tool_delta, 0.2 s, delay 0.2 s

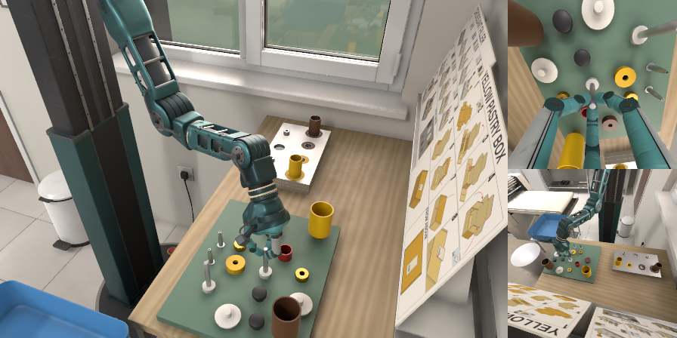R 22 699 596, 0 100 0, -46 0 89, 7, tips 0 -11 152, 10 6 153, -10 6 152. Base. Camera 810, 0 61 79, 100 1 0

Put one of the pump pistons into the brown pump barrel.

R480546476500500493493t500516491i480488486m520489486 B500500500
